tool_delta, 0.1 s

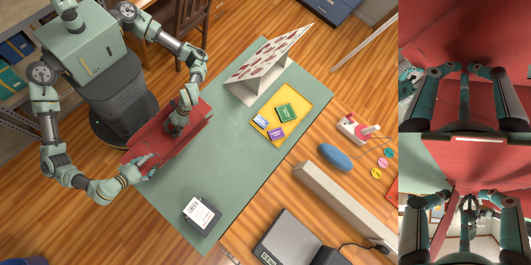R -126 1017 171, 59 54 60, -47 -37 80, 60, tips 0 -39 147, 33 19 146, -33 19 147. L -26 1037 317, -28 88 -38, 53 47 70, 15, tips 0 15 145, 14 -8 147, -14 -8 147. Base. Camera 1919, 9 95 29, 100 -10 0

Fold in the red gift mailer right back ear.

R498536505500500529499t500500500i500500500m500500500 L501505507500501500513t500519507i500500500m500500500 B500500500
